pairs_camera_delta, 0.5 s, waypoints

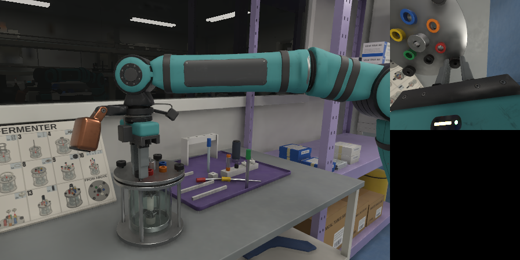R -131 98 634, 0 99 16, 63 12 -77, 23. Base. Camera 1212, 2 -98 -19

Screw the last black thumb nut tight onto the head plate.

position x=-1 y=+0 z=+1 rotation rx=+0.1 ry=+71.6 rz=+11.3 grip=-23 | base forward=+0 left=+0 turn_left=+0.0
